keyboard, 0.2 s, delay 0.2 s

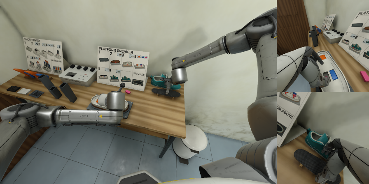R 212 568 574, -9 100 2, 21 0 98, 77, tips 11 4 134, 25 98 135, 7 98 135, -11 98 131. L -172 531 422, 12 88 46, 97 -1 -25, 32, tips 13 -17 134, 16 -84 135, 7 -47 80, -11 -43 71. Base. Camera 632, 0 73 69, 100 0 0

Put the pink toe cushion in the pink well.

R> x1 L> r1 s1
